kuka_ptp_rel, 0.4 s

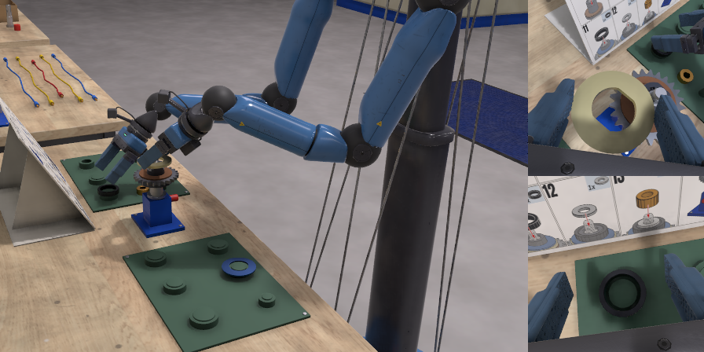R joints 24 9 85 19 -53 152, 610 -384 76, 69 -2 -72, -2 -100 0, 90. L joints -30 16 96 18 -68 157, 565 -136 205, 45 -59 -68, -80 -61 0, 78. Torso joints 801. Base. Camera 1062 1208 782, -46 -79 -40, -87 49 3

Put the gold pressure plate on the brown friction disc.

R: PTP_REL {A1 -0.12, A2 -0.08, A3 0.18, A4 -0.16, A5 -0.03, A6 0.17}
L: PTP_REL {A1 -4.92, A2 1.63, A3 -4.69, A4 0.65, A5 3.11, A6 -1.63}
L: GRIP(68.0)
